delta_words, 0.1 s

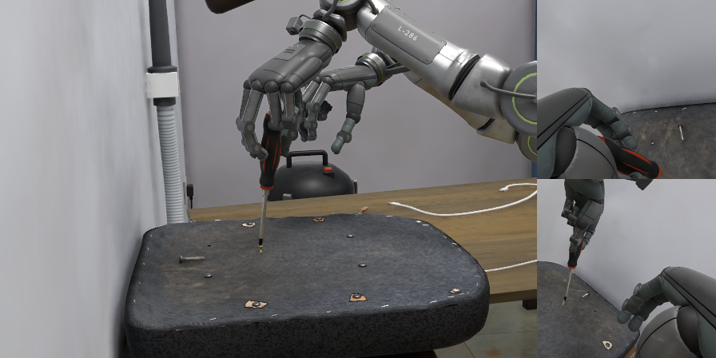R 84 298 1537, -33 87 -37, -78 -47 -42, 44, tips 18 24 148, 28 86 149, 8 86 149, -12 48 79, -26 47 71. L -7 260 1290, -8 100 -3, 77 8 63, 27, tips 18 -34 147, 28 -78 148, 8 -80 149, -12 -50 67, -26 -49 61. Camera 672, -1 23 97, 100 4 0

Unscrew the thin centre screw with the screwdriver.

R right 0 tipaway 0 open 1t500500500m500501499r500500499l500500500 L left 15 up 3 near 3 tipnear 1 cw 28 tipright 1 open 3t500502500i500499500m500500500r500500500l501500500
